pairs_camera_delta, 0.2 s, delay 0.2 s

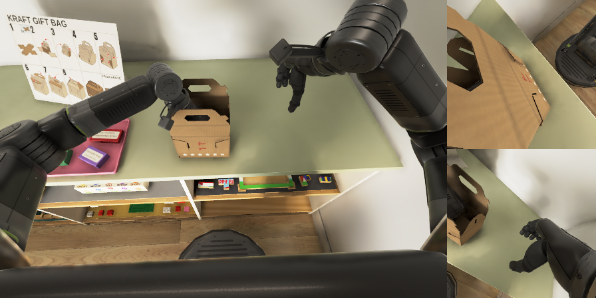R 155 -134 475, 0 52 85, -14 -85 52, 70, tips 15 4 124, 21 89 125, 4 90 125, -12 90 121, -27 92 108. L -100 -33 636, -31 50 81, -95 -14 -28, 33, tips 15 -13 124, 15 -77 125, 6 -45 63, -10 -42 56, -22 -42 51. Base. Head -2 57. Camera 1388, 0 -52 -85

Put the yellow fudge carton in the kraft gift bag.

R: position x=+0 y=+0 z=+0 rotation rx=+0.0 ry=+0.1 rz=+0.0 grip=+1 thumb thumb_x=-1 thumb_y=+0 thumb_z=+0 index index_x=+0 index_y=+0 index_z=+0 middle middle_x=+0 middle_y=+1 middle_z=+0 ring ring_x=+0 ring_y=+0 ring_z=+0 | L: position x=+0 y=+0 z=+0 grip=+5 thumb thumb_x=+0 thumb_y=+4 thumb_z=+0 index index_x=+0 index_y=-3 index_z=+0 middle middle_x=+0 middle_y=+0 middle_z=+0 ring ring_x=+0 ring_y=+0 ring_z=+0 little little_x=+0 little_y=+0 little_z=+0 | base forward=+0 left=+0 turn_left=+0.0
